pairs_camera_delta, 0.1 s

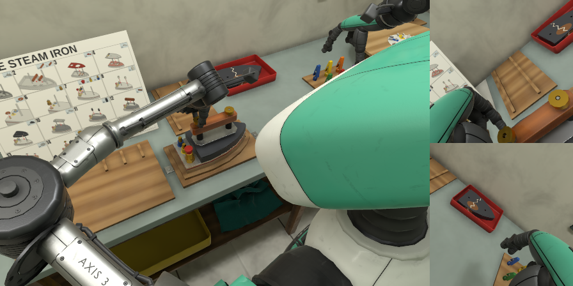R 329 -217 736, 2 66 75, -45 -66 59, 96, tips 15 -12 123, 24 106 124, 6 106 125, -10 40 66, -21 39 59. L -43 -60 726, -1 63 77, 41 71 -57, 9, tips 16 -31 124, 15 -64 125, 7 -45 63, -10 -43 56, -22 -42 51. Base. Camera 655, -2 -67 -75

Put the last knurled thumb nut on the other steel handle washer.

R: position x=+1 y=+0 z=+1 rotation rx=+0.0 ry=+0.0 rz=+0.0 thumb thumb_x=+1 thumb_y=-1 thumb_z=+0 middle middle_x=+0 middle_y=+0 middle_z=+0 ring ring_x=+0 ring_y=+0 ring_z=+0 little little_x=+0 little_y=+0 little_z=+0 | L: position x=+1 y=+0 z=+2 rotation rx=+0.5 ry=+18.6 rz=+20.5 grip=-9 thumb thumb_x=+2 thumb_y=-15 thumb_z=-5 index index_x=+2 index_y=+15 index_z=-5 middle middle_x=+0 middle_y=+1 middle_z=+0 ring ring_x=+0 ring_y=+0 ring_z=+1 little little_x=+0 little_y=+0 little_z=+0 | base forward=+0 left=+0 turn_left=+0.0
